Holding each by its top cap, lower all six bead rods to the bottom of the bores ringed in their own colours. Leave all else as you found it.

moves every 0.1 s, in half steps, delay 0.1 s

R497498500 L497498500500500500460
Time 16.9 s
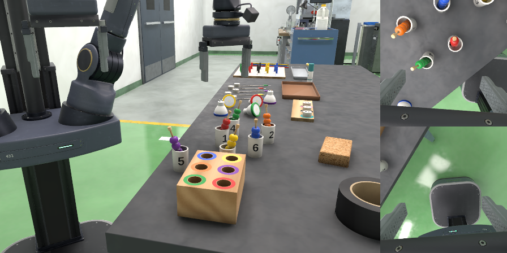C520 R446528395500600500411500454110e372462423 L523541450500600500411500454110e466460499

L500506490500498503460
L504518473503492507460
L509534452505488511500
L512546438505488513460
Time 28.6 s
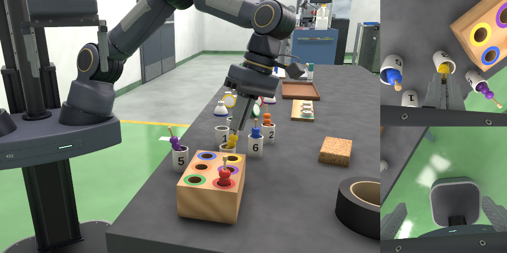C520 R446527395500600500411500455110e372462423 L526561411471596494422473443006e493484471

L480460498507500466500
L481450496508500467500
L485438494507500473500
L486426488505500482500
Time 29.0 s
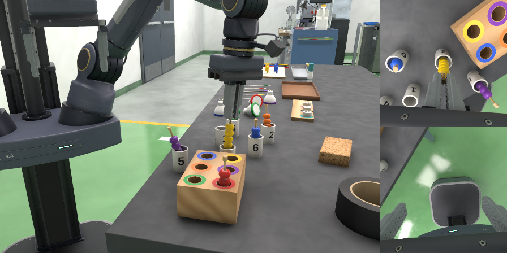C520 R446527395500600500411500455110e373462423 L522551410497600499418497442006e482472473

L492432463503500492500
L497448434
L497476420
L496496422
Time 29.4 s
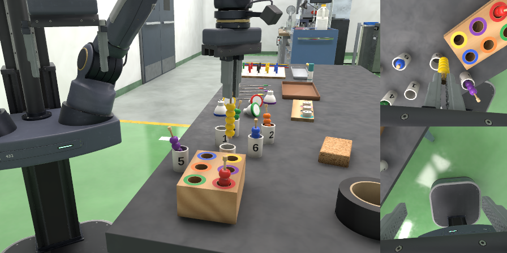C520 R446527395500600500411500455110e373462423 L521540400500600501418500442006e480473469

L496514443
L497520466
L498514486
hold
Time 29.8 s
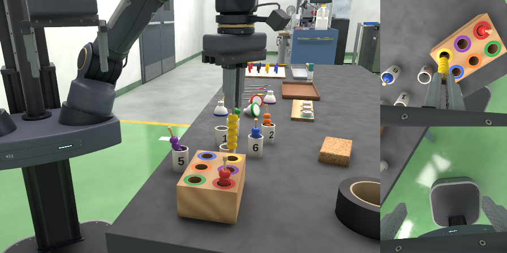C520 R446527395500600500411500455110e372462423 L521544389500600501418500442006e482480457

hold
hold
L499508502498500499500
L499516502
L497522500498500499500
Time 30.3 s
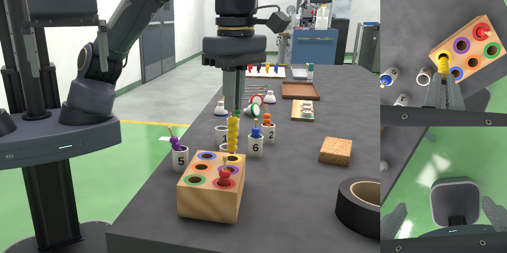C520 R446527395500600500411500455110e372462423 L521545389500600500418500443006e482480457

L497526500
L497534500
L499538502
L497540500
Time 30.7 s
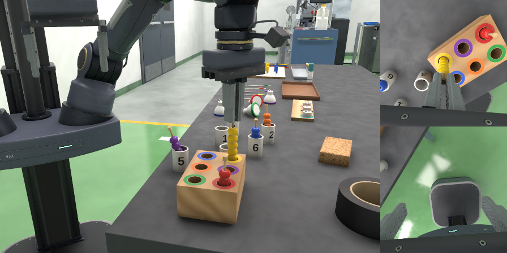C520 R446527395500600500411500455110e373462423 L521550389500600499418500442006e482481457

L497534500
L496528502
L499518502
L497508500
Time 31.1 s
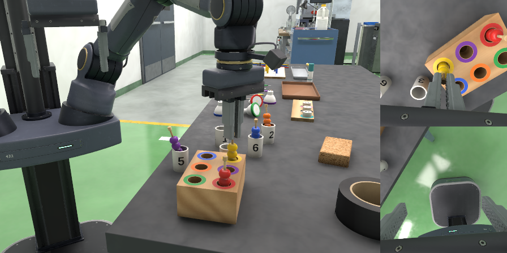C520 R446527395500600500411500455110e373462423 L521559389500600499418500443006e484482457

L497502500
hold
hold
L497502500500500500523
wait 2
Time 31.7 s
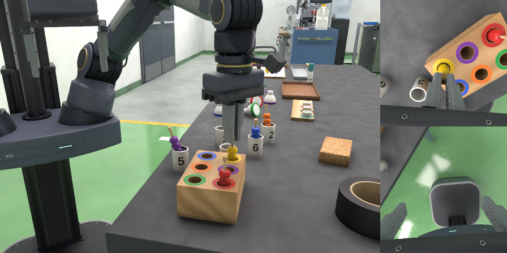C520 R446527395500600500411500455110e373462423 L521559389501600499418500442007e484482456

hold
hold
hold
L498484503
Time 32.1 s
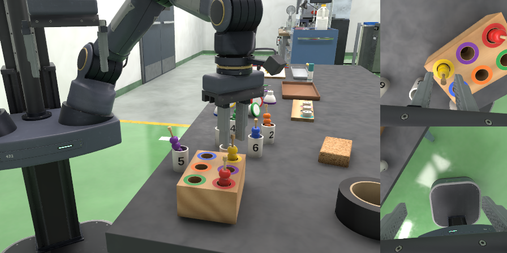C520 R446527395500600500411500455110e373462423 L521560389500600499418500442029e484483456

L498464503
L507446517507498497500
L522442545513494495500
L538456571519492494500
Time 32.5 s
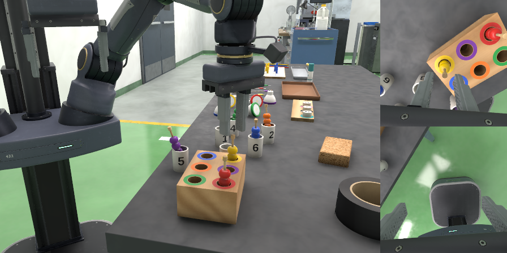C520 R446527395500600500411500455110e372462423 L522554391501600501419501442029e483481457

L546478588519492494500
L551496594520492492500
L550506593520492492500
L538518575521492495500
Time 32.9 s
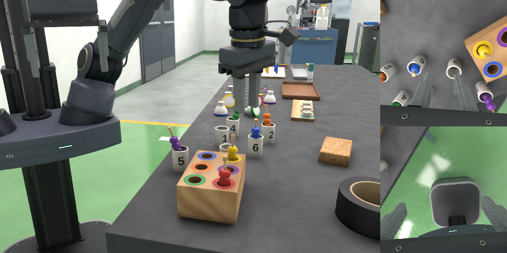C520 R446527395500600500411500455110e373462423 L532548408506599514422513438029e483478462

L523532548521492495500
L510530521516494494500e510518485
L500514507
hold
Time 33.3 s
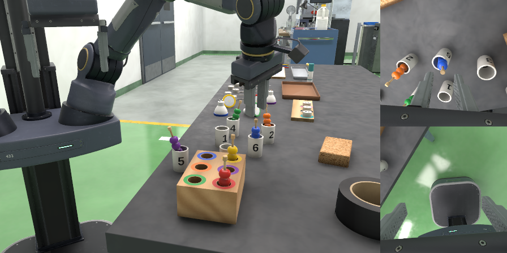C520 R446527395500600500411500455110e372462423 L538554419508595529427525437029e485480462

hold
hold
L500508503
L501518506
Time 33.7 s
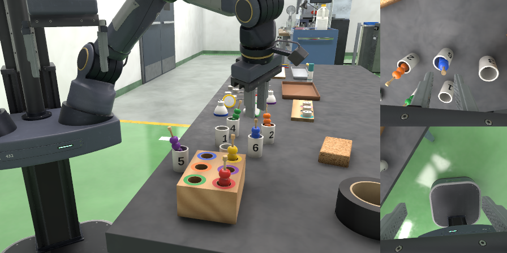C520 R446527395500600500411500455110e372462423 L538554419509595529427526437029e485480462

L500524510
L499524509
L500520507
L498516506
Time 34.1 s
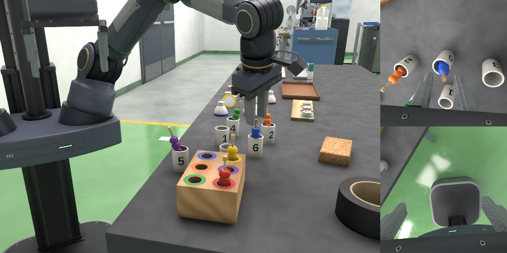C520 R446527395500600500411500455110e372462423 L538560421508595529427526437029e486481462

hold
hold
hold
L497498500501500498470
hold
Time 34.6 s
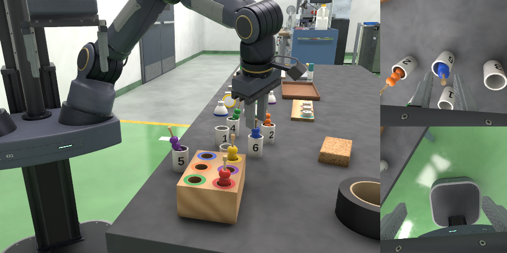C520 R446527395500600500411500455110e372462423 L538561421509595529427526437029e486481462

hold
hold
hold
hold
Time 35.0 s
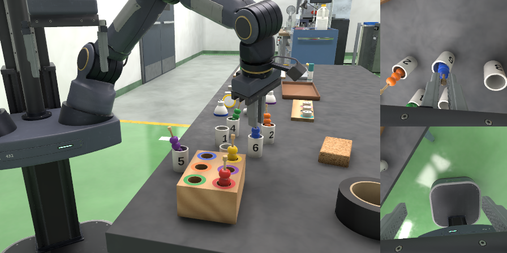C520 R446527395500600500411500455110e372462423 L538561421509595529427526437007e486481462

hold
hold
L499492504492500501500
L501482513478500507500
L502468518469500510500
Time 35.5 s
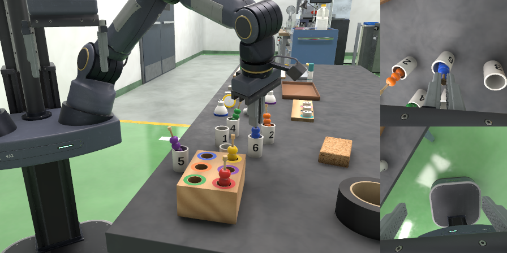C520 R446527395500600500411500455110e372462423 L539561421508596525427523436006e486479466

L503456519466500510500
L501442513470500508500
L495428504478500507500
L477426484488500504500
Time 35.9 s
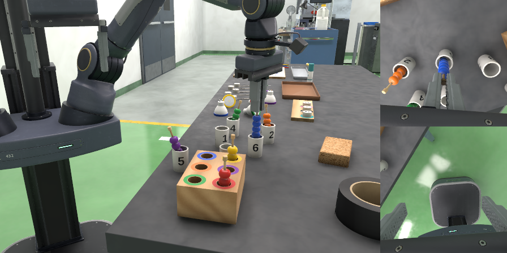C520 R446527395500600500411500455110e372462423 L539551424501600503426503433006e484473478

L454444458
L437462437
L433480429
L428490425
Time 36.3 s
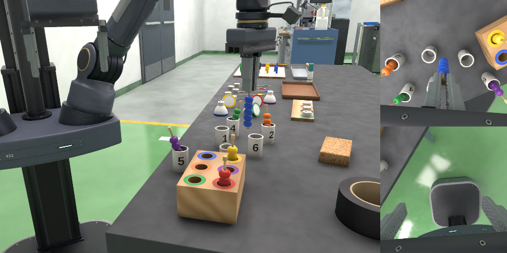C520 R446527395500600500411500455110e372462423 L532541417500600500426500433006e481471476

L425498426
L428502428
L439506438
L449510447
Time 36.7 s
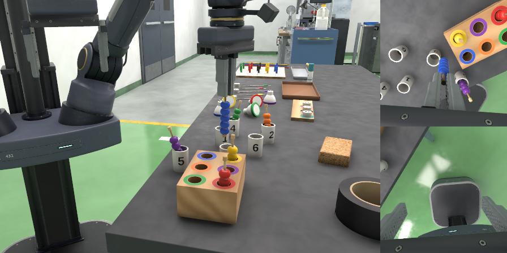C520 R446527395500600500411500455110e373462423 L516541399500600501426501433006e478472466

L460516463
L476516478
hold
hold
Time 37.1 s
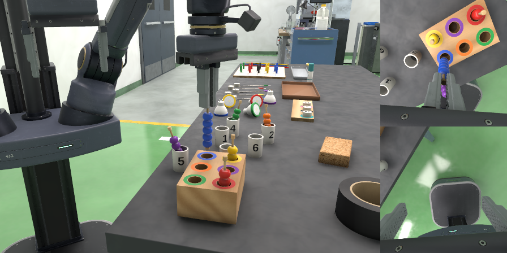C520 R446527395500600500411500455110e373462423 L509544392500600500426501433006e477473463

hold
L499508502
L499516502
L499522502498500499500
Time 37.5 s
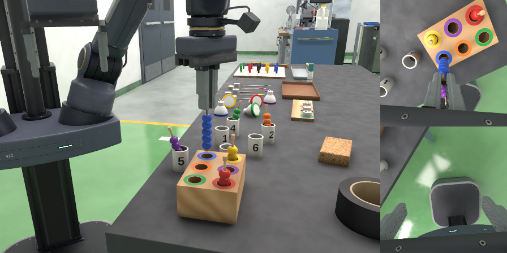C520 R446527395500600500411500455110e372462423 L509545392500600500426500433006e477473463

L497526500
L496534502
L497540500
L497538500
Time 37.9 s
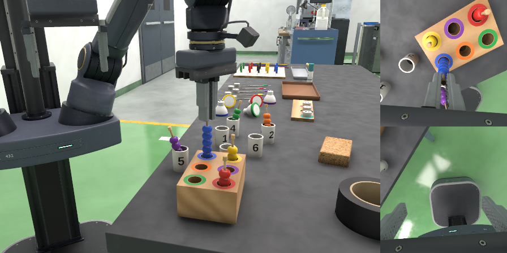C520 R446527395500600500411500455110e373462423 L509551392501600500426500433006e478474462

L497534500e513514495
L497526500
L499520502
hold
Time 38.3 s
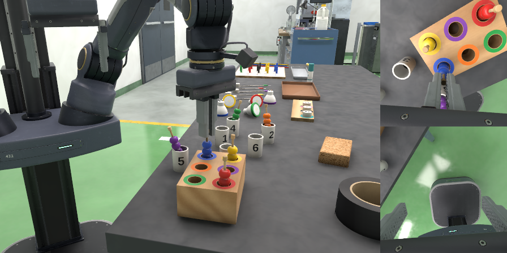C520 R446527395500600500411500455110e373462423 L509559392501600499426500433006e480476461

hold
L497502500
hold
L497502500502500501523
hold
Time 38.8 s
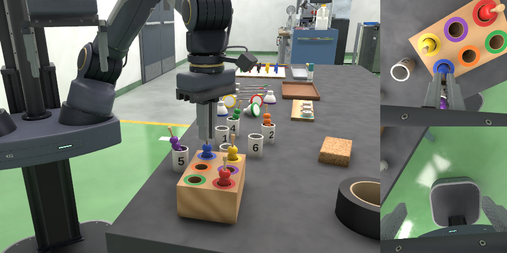C520 R446527395500600500411500455110e373462423 L509559392501600499426500433006e480476461

hold
hold
hold
hold
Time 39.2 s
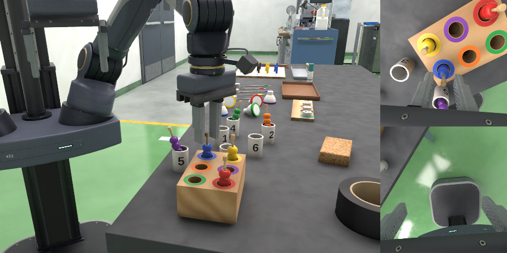C520 R446528395500600500411500455110e373462423 L509560392500600500426500433029e480476461

L496494502
L495476504498500499500
L486456510499500494500
L461454529499500487500
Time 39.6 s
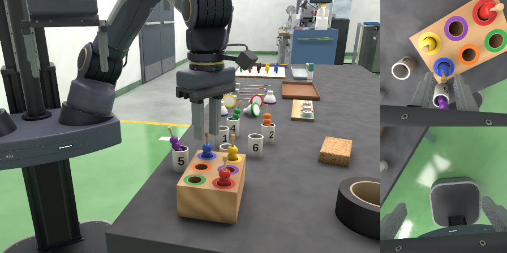C520 R446527395500600500411500455110e373462423 L508556393502600499426501433029e479474463

L434468546500502478500
L420484559499502473500
L420496559499502473500
L439510545498500474500
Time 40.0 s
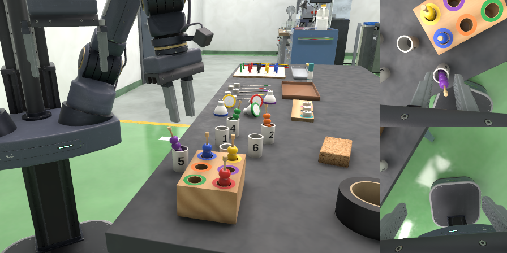C520 R446527395500600500411500455110e373462423 L494552404519598499426513434029e468463475

L458516532500500476500
L477512516500500486500
hold
L499500502501500498500
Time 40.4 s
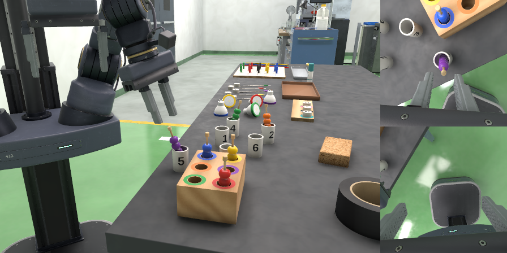C520 R446527395500600500411500455110e373462423 L488554408530595498428521434029e464461477

L499498502
hold
L497500500
L500508500
L502516501
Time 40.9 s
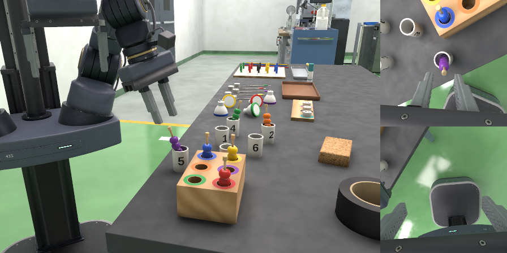C520 R446527395500600500411500455110e373462423 L488555408531595499428522434029e464461477

L506522502
L507524500
L506522499
L503518500
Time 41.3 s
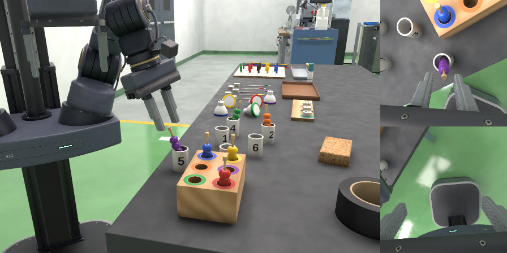C520 R446527395500600500411500455110e373462423 L490560408530595499428522434029e465462474

L502508501
hold
hold
L496498502500500500470
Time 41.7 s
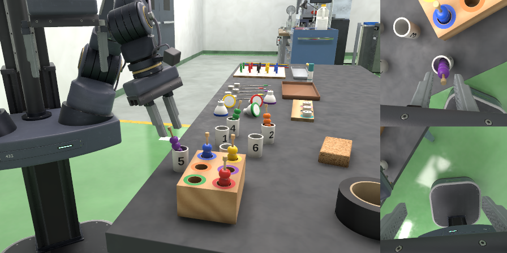C520 R446527395500600500411500455110e373462423 L490562408530595499428522434029e466462474

hold
L497498500
hold
hold
hold
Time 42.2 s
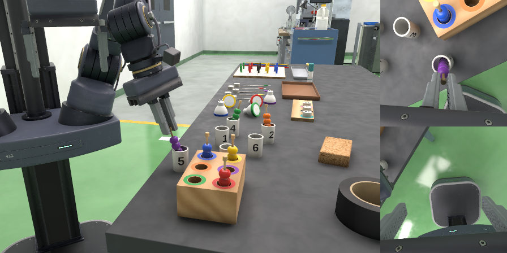C520 R446527395500600500411500455110e373462423 L490561408530595499428522434007e466462474

L499496502499500502500
L506488502500500514500
L514476500501500527500
L517462500502500536500
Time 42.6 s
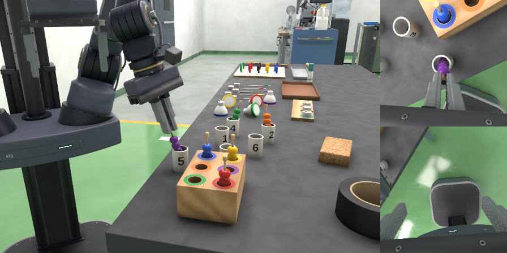C520 R446527395500600500411500455110e373462423 L491561408527596499427519434006e466462474

L514450500502500536500
L511434498501502527500
L511418498500500517500
L512406489500500507500
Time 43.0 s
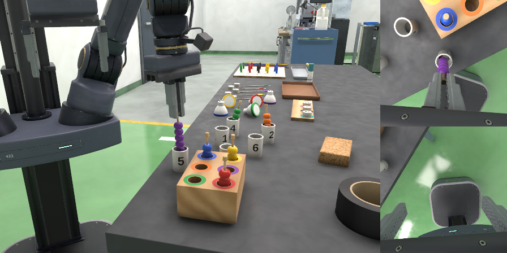C520 R446527395500600500411500455110e373462423 L494551408503600500425502434006e470464478

L515406479
L529420459
L544440440
L554468426
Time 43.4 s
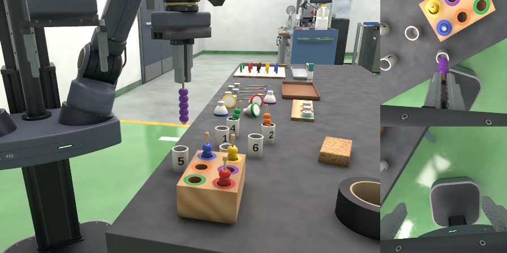C520 R446527395500600500411500455110e373462423 L500530401500600499424499435006e472466472

L559490419
L559514419
L555530424
L544550440
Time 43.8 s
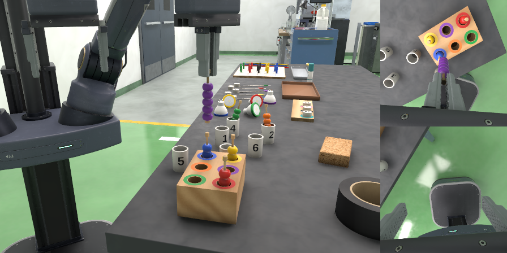C520 R446527395500600500411500455110e372462423 L512529385499600500424499435006e477480451

L526564462
L513560482
L505546493
L501526498
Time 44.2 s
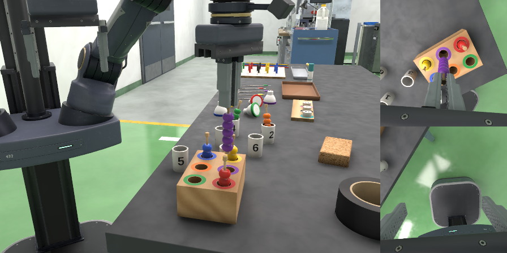C520 R446527395500600500411500455110e372462423 L518541377500600500424500434006e479487446

L497510500
hold
hold
L497506500
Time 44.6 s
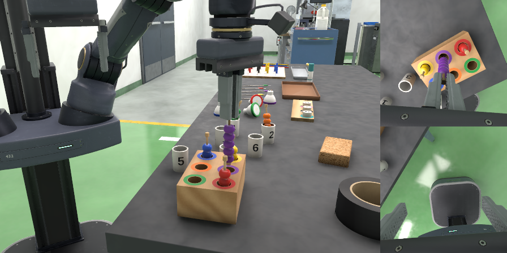C520 R446527395500600500411500455110e372462423 L518544377500600500425500434006e480487446

L497516500
L497522500
L497524500
L497532500
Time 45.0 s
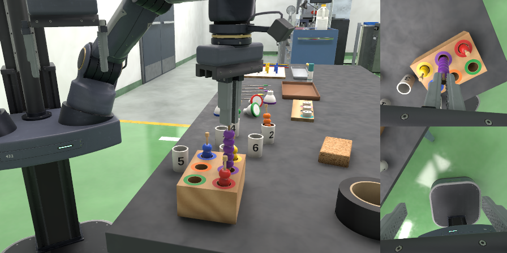C520 R446527395500600500411500455110e372462423 L518547377500600500425500434006e480487446

L499540502
L499540502
L499536502e513514499
L497526500
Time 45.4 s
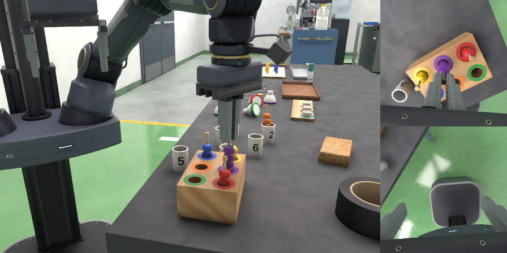C520 R446527395500600500411500455110e372462423 L518556377500600500425500434006e482489447

L497518500
hold
hold
hold
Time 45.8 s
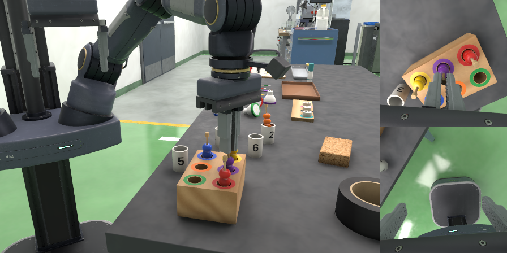C520 R446527395500600500411500455110e372462423 L518559377500600499425500434006e482489447

L497500500502500501523
hold
L496500502500500500500
hold
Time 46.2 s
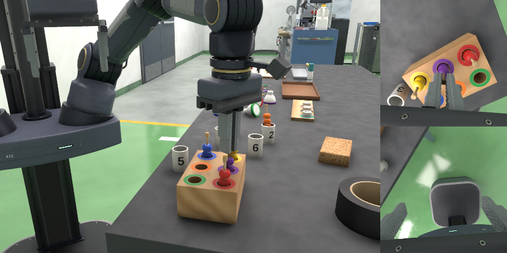C520 R446527395500600500411500455110e372462423 L518560377500600500424500434019e483490446

hold
hold
L499486502
L499464504
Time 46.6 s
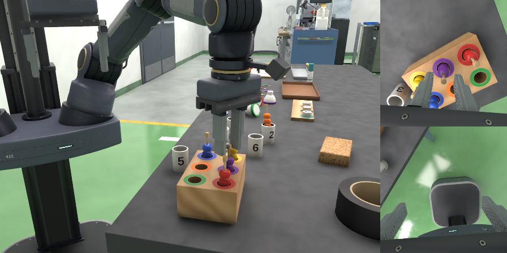C520 R446527395500600500411500455110e372462423 L518559377500600500425500434029e482490447

L507448525496498499500
L522450556493498500500
L535464586491498499500
L539482598490498498500
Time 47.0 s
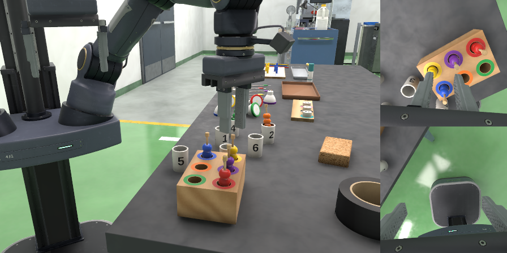C520 R446527395500600500411500455110e372462423 L521551385500600496425498434029e483484453

L538492602490496498500
L540496601491496499500
L540498601491496499500
L540498601490496498500
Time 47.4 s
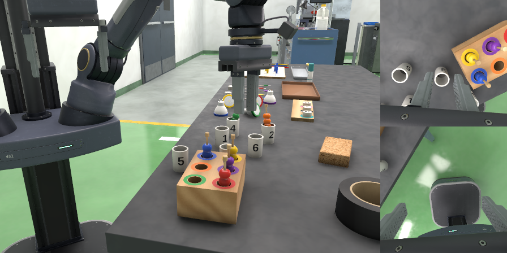C520 R446527395500600500411500455110e372462423 L531549408502599488427493432029e483473476

L541498602490496498500
L541496602491498496500
L540498601492498497500
L538498600491496499500
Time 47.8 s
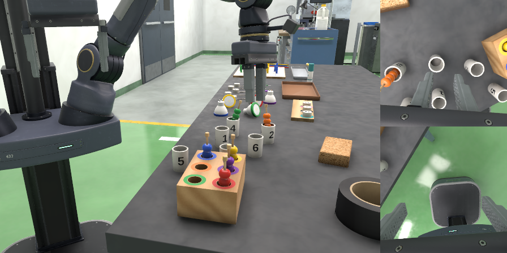C520 R446527395500600500411500455110e373462423 L540549430504598481428490431029e480468489

L539502598491496499500
L541504599490496498500
L532512583490496498500
L522524556490496498500
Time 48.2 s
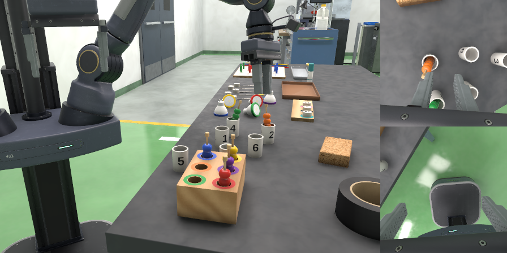C520 R446527395500600500411500455110e373462423 L549551449506596474430485430029e479467498

L510524531
L502512514
L499500504498500499500
hold
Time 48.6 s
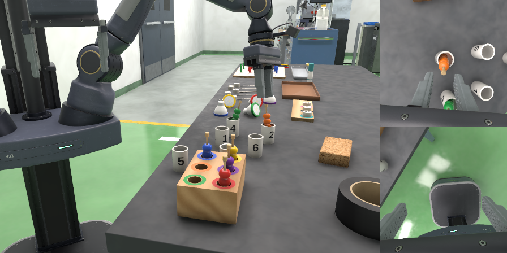C520 R446527395500600500411500455110e372462423 L550554453507595471431484430029e480468499

hold
L498506496
L497516493
L499524492
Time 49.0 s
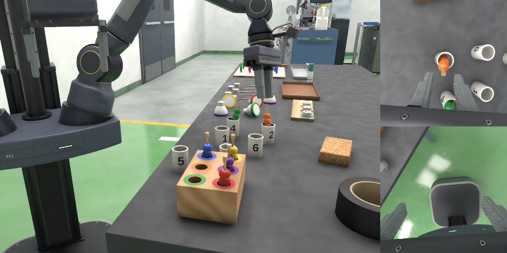C520 R446527395500600500411500455110e373462423 L550555453507595470431483430029e480468499

L500526493
L499524494
L499516494
hold
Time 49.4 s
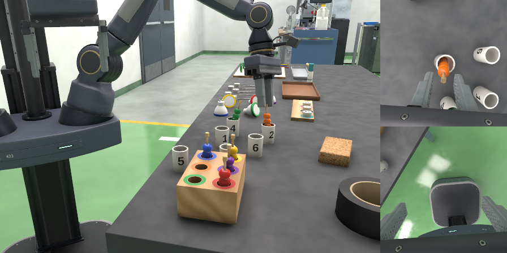C520 R446527395500600500411500455110e373462423 L551561451507595471431483430029e482470498

hold
L499498502
L497498500500500500470
L497498500
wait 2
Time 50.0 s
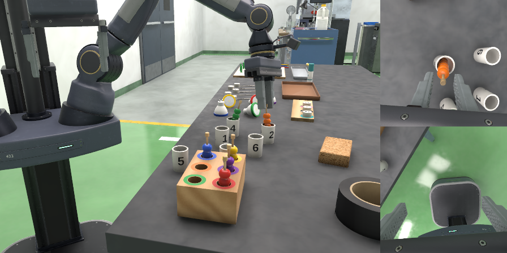C520 R446527395500600500411500455110e372462423 L551561451507595471431483430029e483470498

hold
hold
hold
hold
L498492496509500501500
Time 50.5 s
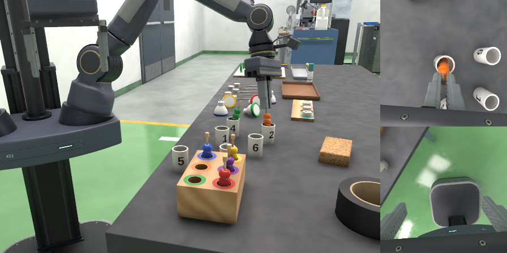C520 R446527395500600500411500455110e372462423 L551561451507595471431483430006e483470498

L500480490521500505500
L501464484531500507500
L503452482538500509500
L501436481533500506500
